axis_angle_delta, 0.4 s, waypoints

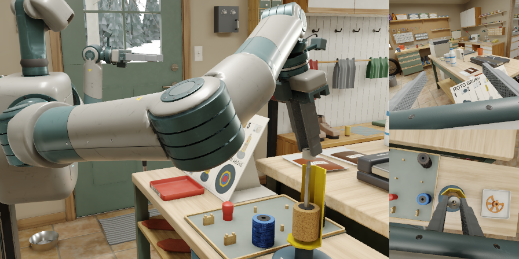R 632 -320 289, 30 7 -95, 21 -98 0, 27. L 418 523 441, 96 -28 -7, -28 -96 2, 128. Base. Camera 237 -1045 511, 20 95 -22, 98 -21 -1

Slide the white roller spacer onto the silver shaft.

right position: 0.0 0.1 -5.9; gripper: 1.7
left position: 0.0 0.0 0.0; rotation: 0.62 -0.79 0.04 0.1
base: 0.0 0.0 0.0
